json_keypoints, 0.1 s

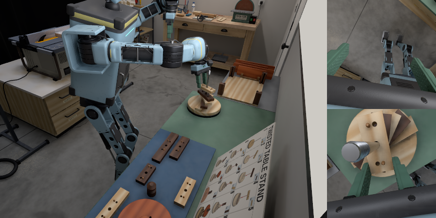R 522 3 140, 19 -18 -96, -67 -74 0, 38. L 305 237 351, 1 0 -100, 0 -100 0, 110. Base. Camera 422 -1058 687, -9 82 -57, 99 13 3
{"right": {"points": [498.5, 24.9, 255.9, 541.2, 24.9, 140.0, 502.1, -18.2, 140.3]}, "left": {"points": [304.5, 237.3, 470.8, 305.3, 172.5, 350.7, 305.2, 302.5, 351.0]}, "base": [0.0, 0.0, 0.000]}

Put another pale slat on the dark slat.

{"right": {"points": [498.6, 24.8, 236.9, 538.0, 21.3, 121.0, 505.5, -14.4, 121.1]}, "left": {"points": [304.1, 237.0, 471.2, 304.9, 172.3, 351.1, 304.9, 302.3, 351.3]}, "base": [-0.1, -0.1, 0.000]}
